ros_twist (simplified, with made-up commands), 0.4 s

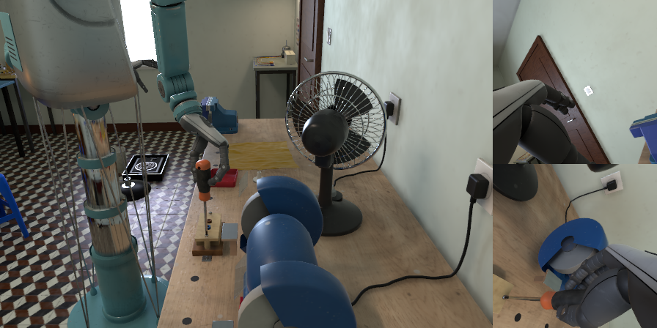R 58 -624 196, -41 -24 -88, 53 -85 -1, 22, tips 15 28 124, 22 64 125, 5 66 125. L 365 306 223, 71 -22 -67, -70 -10 -71, 96, tips 15 12 123, 21 -106 124, 4 -106 125. Base. Camera -335 -1312 577, 54 74 -41, 80 -60 -2

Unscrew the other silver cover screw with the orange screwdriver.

right_twist: {linear: {x: -0.008, y: 0.009, z: 0.000}, angular: {x: 0.01, y: -0.02, z: 1.89}}
right_gripper: {position: 0.007}
right_thumb: {thumb_x: 0.000, thumb_y: 0.000, thumb_z: 0.000}
right_index: {index_x: 0.000, index_y: 0.000, index_z: 0.000}
right_middle: {middle_x: 0.000, middle_y: 0.000, middle_z: 0.000}
left_twist: {linear: {x: 0.000, y: 0.000, z: 0.000}, angular: {x: 0.00, y: 0.00, z: 0.00}}
left_gripper: {position: 0.096}
left_thumb: {thumb_x: 0.000, thumb_y: 0.000, thumb_z: 0.000}
left_index: {index_x: 0.000, index_y: 0.000, index_z: 0.000}
left_middle: {middle_x: 0.000, middle_y: 0.000, middle_z: 0.000}
cmd_vel: {linear: {x: 0.000, y: 0.000}, angular: {z: 0.000}}
